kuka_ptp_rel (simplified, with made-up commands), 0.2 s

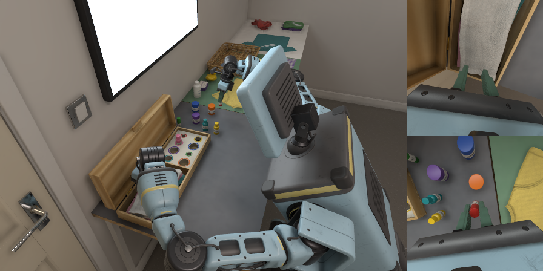R joints 145 68 -97 84 -87 90 -164, 574 -489 117, 21 1 -98, 1 -100 -1, 18. L joints 137 37 -86 89 87 -91 -38, 624 208 116, 25 0 -97, -97 -1 -25, 31. Torso joints 259. Base. Camera 205 697 899, 28 -71 -64, -93 -36 -2

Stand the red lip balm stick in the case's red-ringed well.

R: PTP_REL {A1 -0.24, A2 -3.02, A3 0.85, A4 0.00, A5 0.20, A6 0.45, A7 3.05}
R: GRIP(14.6)
